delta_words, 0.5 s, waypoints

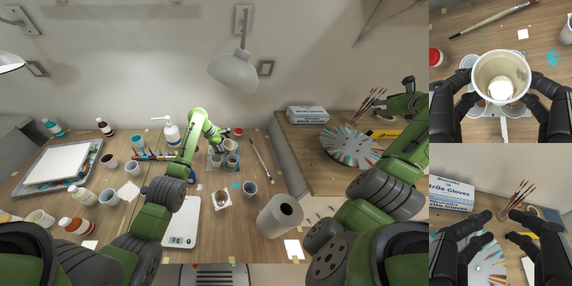R 699 332 513, 36 50 79, 88 -47 -10, 22, tips 18 -19 146, 18 19 146, -18 19 146, -18 -19 146. L 57 584 496, 50 86 10, -13 19 -97, 49, tips 18 33 146, 18 -32 146, -18 -30 146, -18 30 146. Base. Head 0 48. Camera 753, 0 75 67, 100 0 0

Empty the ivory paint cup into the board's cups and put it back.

R left 1 up 1 close 1t500500500i500500500m500500500r500500500 L left 4 down 16 away 10 tipaway 9 tipleft 15 close 14t500496499i500506498m500504499r500496499 B499500500 E501499
